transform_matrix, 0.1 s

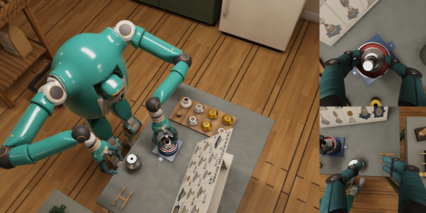R 432 -269 200, 47 13 -87, 26 -97 0, 46, tips 0 -32 145, 12 31 146, -12 31 147. L 491 -4 64, 43 -16 -89, -48 -87 -7, 56, tips 0 37 145, 12 -34 147, -12 -38 147. Base. Camera 950 -455 1397, -40 37 -84, 76 65 -7
right matrix: 0.845 0.256 0.469 0.432 0.222 -0.967 0.128 -0.269 0.486 -0.004 -0.874 0.200; gripper: 0.046; thumb: 0.000 -0.032 0.145; index: 0.012 0.031 0.146; middle: -0.012 0.031 0.147
left matrix: 0.766 -0.481 0.428 0.491 -0.459 -0.874 -0.161 -0.004 0.451 -0.073 -0.889 0.064; gripper: 0.056; thumb: 0.000 0.037 0.145; index: 0.012 -0.034 0.147; middle: -0.012 -0.038 0.147
base: 0.000 0.000 0.000

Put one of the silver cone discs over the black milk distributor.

right thumb: 0.000 -0.031 0.146
left matrix: 0.765 -0.481 0.428 0.491 -0.459 -0.874 -0.161 -0.004 0.452 -0.073 -0.889 0.096; gripper: 0.065; thumb: 0.000 0.042 0.145; index: 0.012 -0.040 0.147; middle: -0.012 -0.042 0.147
